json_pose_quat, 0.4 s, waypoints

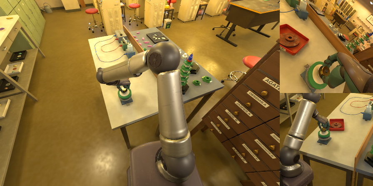R 543 188 122, 1 0 -100, 58 -81 0, 25, tips 9 26 123, 26 64 125, 7 68 126, -10 43 56, -22 42 51. Camera 18 145 732, 61 -8 -79, -13 -99 0
{"arm": {"position": [0.543, 0.188, 0.122], "rotation": [0.001, 0.952, 0.307, 0.003], "gripper": 0.025, "thumb": [0.009, 0.026, 0.123], "index": [0.026, 0.064, 0.125], "middle": [0.007, 0.068, 0.126], "ring": [-0.010, 0.043, 0.056], "little": [-0.022, 0.042, 0.051]}}

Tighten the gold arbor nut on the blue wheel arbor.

{"arm": {"rotation": [0.002, 0.956, 0.294, 0.003], "gripper": 0.010, "thumb": [0.026, 0.059, 0.110], "index": [0.021, 0.048, 0.119], "middle": [0.005, 0.050, 0.118]}}
